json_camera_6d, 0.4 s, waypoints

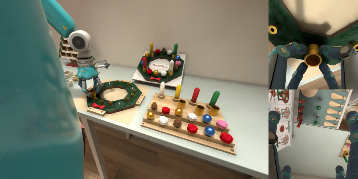R 512 -50 -98, 0 86 51, -55 -43 72, 126, tips 0 -73 123, 72 0 123, 0 72 123, -72 0 123. L -194 8 522, -1 86 52, 99 9 -14, 33, tips 0 23 123, 23 0 123, 0 -23 123, -24 0 123. Base. Head 57 31. Camera 314, 0 -86 -51
{"right": {"position": [0.512, -0.050, -0.098], "rotation": [-0.835, 0.283, -0.472, -0.551, -0.429, 0.716], "gripper": 0.126, "thumb": [0.000, -0.073, 0.123], "index": [0.072, 0.000, 0.123], "middle": [0.000, 0.072, 0.123], "ring": [-0.072, 0.000, 0.123]}, "left": {"position": [-0.194, 0.008, 0.522], "rotation": [0.170, -0.510, 0.843, 0.985, 0.094, -0.142], "gripper": 0.033, "thumb": [0.000, 0.023, 0.123], "index": [0.023, 0.000, 0.123], "middle": [0.000, -0.023, 0.123], "ring": [-0.024, 0.000, 0.123]}, "base": [0.000, 0.000, 0.000], "head": [0.988, 0.540]}

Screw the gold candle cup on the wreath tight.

{"right": {"position": [0.512, -0.050, -0.098], "rotation": [-0.835, 0.283, -0.472, -0.551, -0.429, 0.716], "gripper": 0.126, "thumb": [0.000, -0.073, 0.123], "index": [0.072, 0.000, 0.123], "middle": [0.000, 0.072, 0.123], "ring": [-0.072, 0.000, 0.123]}, "left": {"position": [-0.194, 0.008, 0.521], "rotation": [-0.634, -0.406, 0.658, 0.773, -0.320, 0.547], "gripper": 0.033, "thumb": [0.000, 0.023, 0.123], "index": [0.023, 0.000, 0.123], "middle": [0.000, -0.024, 0.122], "ring": [-0.023, 0.000, 0.123]}, "base": [0.000, 0.000, 0.000], "head": [0.987, 0.540]}
